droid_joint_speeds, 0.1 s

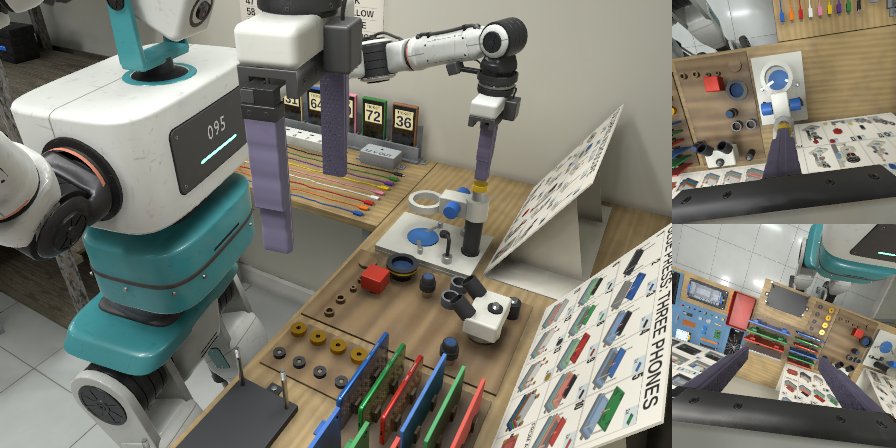R joints 157 35 -125 88 -39 103 -137, 383 -217 1256, 0 0 -100, 0 100 0, 128. L joints 84 53 -66 84 84 -109 19, 508 355 1011, 0 0 -100, 19 98 0, 0. Torso joints 366. Base. Camera 551 -603 1503, -29 78 -55, 94 33 -2

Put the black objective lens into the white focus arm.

[-0.01, 0.02, -0.01, 0.06, -0.01, -0.05, 0.02, 0.00, 0.20, 0.13, -0.27, 0.37, 0.26, 0.09, 0.51, 0.69, 0.019, 0.000, 0.000, 0.00]
